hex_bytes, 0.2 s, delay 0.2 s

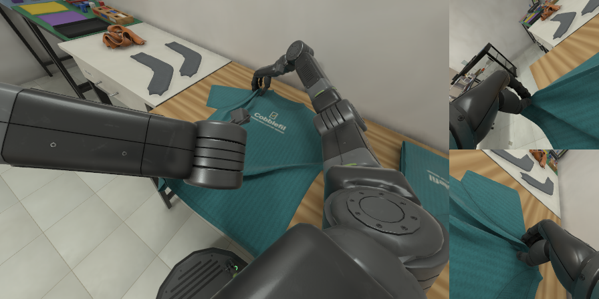R 195 436 672, 0 100 1, -79 -1 62, 12, tips 15 30 125, 21 59 126, 4 56 125, -12 60 121, -28 60 110. L -103 330 208, -17 98 12, 79 21 -57, 0, tips 17 -37 125, 22 -52 126, 8 -50 125, -13 -47 122, -28 -48 110. Base. Head -35 45. Camera 452, 8 80 60, 100 -9 0

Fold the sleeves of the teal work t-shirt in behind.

800800800800800800FFF7FE8268078017CB7F78007CF8028007D38007F47D07F4800800800800800800FFF800800800800800800800800800800800800800800800800800800800800
